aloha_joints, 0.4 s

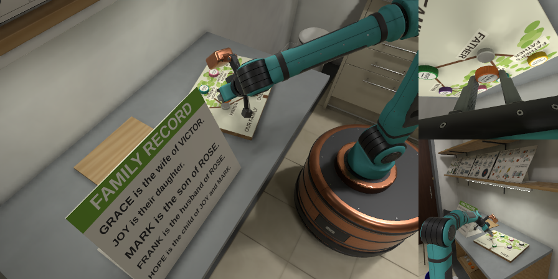R joints -9 1 107 -40 64 87, 716 -28 74, 29 -54 -79, 88 47 0, 37. Base. Camera 782 695 763, 0 -61 -79, -100 3 -2
[-0.157, 0.024, 1.869, -0.706, 1.109, 1.521, 0.33, 0.000, 0.000, 0.000]

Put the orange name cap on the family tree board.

[-0.171, 0.056, 1.853, -0.711, 1.178, 1.635, 0.25, 0.000, 0.000, 0.000]
